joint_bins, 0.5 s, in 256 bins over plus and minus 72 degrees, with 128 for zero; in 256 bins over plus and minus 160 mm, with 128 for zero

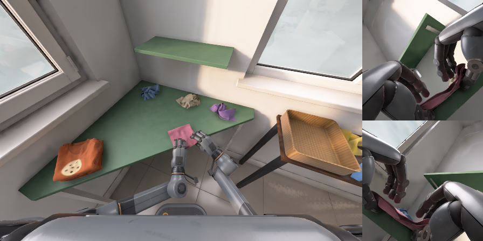R joints -15 15 -23 88 -31 38 38, 487 -73 801, 64 59 -48, 36 32 88, 22, tips 17 25 123, 25 63 125, 6 63 125, -14 63 121. L joints 4 22 -67 83 -97 -70 117, 455 -1 801, 88 4 -47, -47 7 -88, 22, tips 17 -25 123, 25 -63 125, 6 -63 125, -14 -62 121. Torso joints 656. Base. Head 0 50. Camera 127 0 1406, 64 0 -77, 0 -100 0

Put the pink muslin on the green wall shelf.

128 128 128 127 128 129 127 12 128 134 128 127 122 128 128 122 128 129 122 128 128 128 128 128 127 127 129 14 128 123 128 127 134 128 128 134 128 129 135 128 128 128 128 128 128 128
